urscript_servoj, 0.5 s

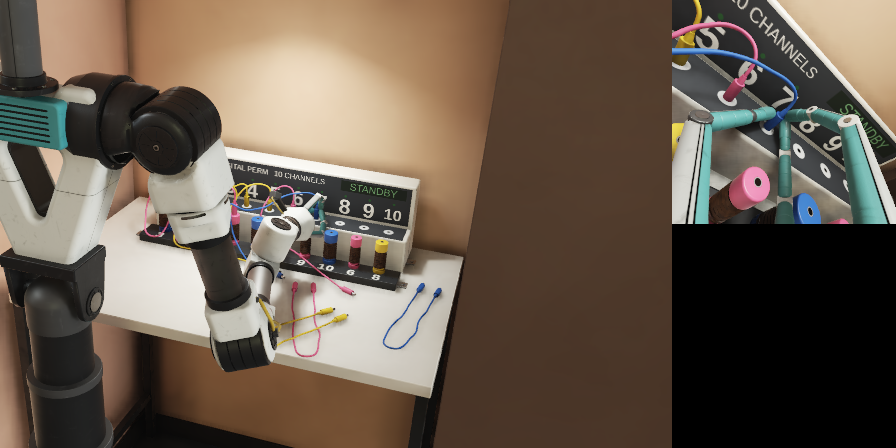R joints 5 15 -17 87 -54 -21 148, 723 -248 115, 98 -8 -17, -4 -97 22, 9, tips 0 -19 197, 7 4 198, -4 4 199. Torso joints 494. Base. Camera -886 -646 864, 88 19 -43, 25 -97 8
servoj([0.0918, 0.2558, -0.3001, 1.5108, -0.9348, -0.3728, 2.5838])
rq_move(242)
set_thumb([0.000, -0.019, 0.197])
set_index([0.007, 0.004, 0.198])
set_middle([-0.004, 0.004, 0.199])
set_torso([0.494])
set_base([0.000, 0.000, 0.0000])

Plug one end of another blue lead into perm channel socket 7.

servoj([0.0536, 0.2816, -0.3135, 1.5809, -0.9025, -0.4069, 2.5594])
rq_move(235)
set_index([0.009, 0.006, 0.198])
set_middle([-0.006, 0.008, 0.198])
set_base([0.000, 0.000, -0.0001])
